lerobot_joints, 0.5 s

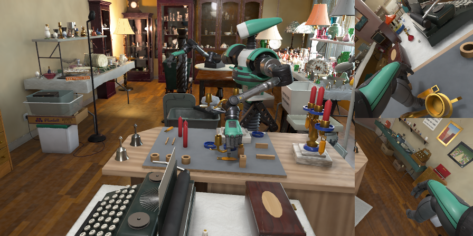R joints 65 69 -43 123 62 -72 39, 500 -232 321, 26 5 -96, 95 17 26, 40, tips 15 19 124, 24 74 125, 6 74 126, -10 40 65, -21 39 60. L joints 79 86 -97 74 54 -58 80, 408 710 76, 0 3 -100, -27 -96 -3, 52, tips 15 0 125, 15 -91 125, 6 -44 74, -10 -40 66, -21 -39 60. Torso joints 348. Base. Camera 836 1779 609, -17 -93 -32, -98 18 0
{"right_j1.pos": 65.3, "right_j2.pos": 69.3, "right_j3.pos": -42.9, "right_j4.pos": 122.6, "right_j5.pos": 61.9, "right_j6.pos": -71.6, "right_j7.pos": 38.8, "right_grip.pos": 42, "right_thumb_x.pos": 14.8, "right_thumb_y.pos": 19.2, "right_thumb_z.pos": 124.4, "right_index_x.pos": 23.7, "right_index_y.pos": 74.0, "right_index_z.pos": 125.4, "right_middle_x.pos": 6.2, "right_middle_y.pos": 74.2, "right_middle_z.pos": 125.6, "right_ring_x.pos": -9.6, "right_ring_y.pos": 40.4, "right_ring_z.pos": 65.5, "right_little_x.pos": -21.4, "right_little_y.pos": 39.1, "right_little_z.pos": 59.6, "left_j1.pos": 79.3, "left_j2.pos": 86.1, "left_j3.pos": -96.7, "left_j4.pos": 74.2, "left_j5.pos": 53.7, "left_j6.pos": -58.0, "left_j7.pos": 79.9, "left_grip.pos": 54, "left_thumb_x.pos": 15.2, "left_thumb_y.pos": -0.3, "left_thumb_z.pos": 124.6, "left_index_x.pos": 15.5, "left_index_y.pos": -91.3, "left_index_z.pos": 125.3, "left_middle_x.pos": 5.9, "left_middle_y.pos": -43.6, "left_middle_z.pos": 74.0, "left_ring_x.pos": -10.0, "left_ring_y.pos": -40.2, "left_ring_z.pos": 66.3, "left_little_x.pos": -21.1, "left_little_y.pos": -38.8, "left_little_z.pos": 59.7, "t1.pos": 348.0, "forward.pos": 0.0, "left.pos": 0.0, "turn_left.pos": 0.0}

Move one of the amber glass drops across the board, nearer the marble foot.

{"right_j1.pos": 65.3, "right_j2.pos": 69.3, "right_j3.pos": -42.9, "right_j4.pos": 122.6, "right_j5.pos": 61.9, "right_j6.pos": -71.6, "right_j7.pos": 38.8, "right_grip.pos": 42, "right_thumb_x.pos": 14.9, "right_thumb_y.pos": 18.6, "right_thumb_z.pos": 124.4, "right_index_x.pos": 23.7, "right_index_y.pos": 74.7, "right_index_z.pos": 125.3, "right_middle_x.pos": 6.1, "right_middle_y.pos": 74.9, "right_middle_z.pos": 125.6, "right_ring_x.pos": -9.6, "right_ring_y.pos": 40.4, "right_ring_z.pos": 65.6, "right_little_x.pos": -21.2, "right_little_y.pos": 39.2, "right_little_z.pos": 59.6, "left_j1.pos": 79.0, "left_j2.pos": 85.8, "left_j3.pos": -96.8, "left_j4.pos": 73.9, "left_j5.pos": 53.6, "left_j6.pos": -57.6, "left_j7.pos": 80.1, "left_grip.pos": 53, "left_thumb_x.pos": 15.2, "left_thumb_y.pos": -1.3, "left_thumb_z.pos": 124.6, "left_index_x.pos": 15.4, "left_index_y.pos": -91.3, "left_index_z.pos": 125.5, "left_middle_x.pos": 6.0, "left_middle_y.pos": -43.6, "left_middle_z.pos": 75.0, "left_ring_x.pos": -10.0, "left_ring_y.pos": -40.2, "left_ring_z.pos": 66.7, "left_little_x.pos": -21.0, "left_little_y.pos": -39.3, "left_little_z.pos": 59.5, "t1.pos": 348.0, "forward.pos": 0.2, "left.pos": 0.0, "turn_left.pos": 0.0}
